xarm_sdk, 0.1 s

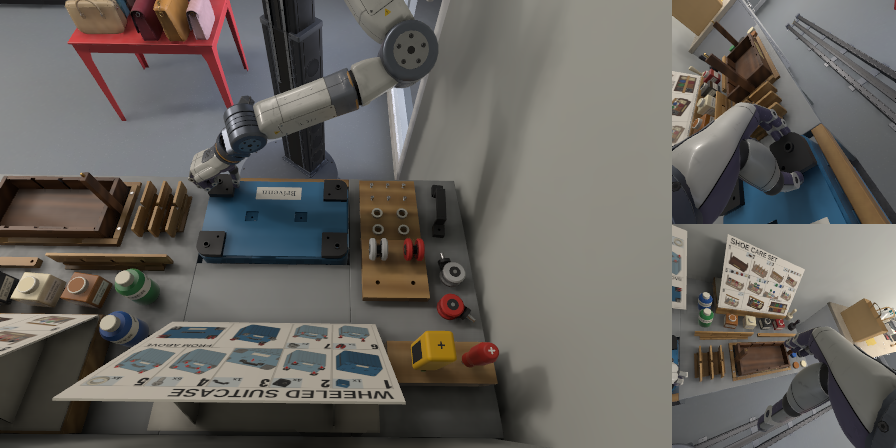R 446 68 466, 0 0 -100, 100 0 0, 96, tips 15 -12 123, 21 106 124, 4 106 125, -13 107 122, -28 104 102. L 412 248 54, 0 0 -100, -62 79 0, 52, tips 15 -11 125, 24 -78 125, 6 -79 125, -10 -43 56, -22 -41 51. Base. Camera 618 762 723, -38 -30 -87, -63 78 1
right.set_servo_cartesian([446.0, 67.8, 465.6, 180.0, 0.0, 90.0])
right.set_gripper_position(850)
right.move_thumb(14.9, -12.0, 123.1)
right.move_index(21.1, 105.6, 124.2)
right.move_middle(3.9, 106.3, 125.3)
right.move_ring(-12.6, 106.7, 121.6)
right.move_little(-28.2, 104.3, 102.2)
left.set_servo_cartesian([412.5, 248.3, 53.9, -179.9, 0.3, -142.0])
left.set_gripper_position(464)
left.move_thumb(15.1, -11.0, 124.6)
left.move_index(23.7, -78.2, 125.3)
left.move_middle(6.0, -78.5, 125.1)
left.move_ring(-9.9, -43.3, 55.6)
left.move_little(-21.7, -41.5, 50.9)
base.move(0.0, 0.0, 0.0)

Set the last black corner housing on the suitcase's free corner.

right.set_servo_cartesian([446.1, 67.7, 465.6, 180.0, 0.0, 90.0])
left.set_servo_cartesian([413.3, 248.0, 53.4, -180.0, 0.5, -141.9])
left.set_gripper_position(334)
left.move_thumb(16.3, -34.2, 121.5)
left.move_index(22.7, -65.8, 123.4)
left.move_middle(5.5, -67.6, 122.9)
left.move_ring(-10.1, -43.5, 55.4)
left.move_little(-21.2, -41.0, 51.4)
base.move(0.1, -0.2, 0.0)
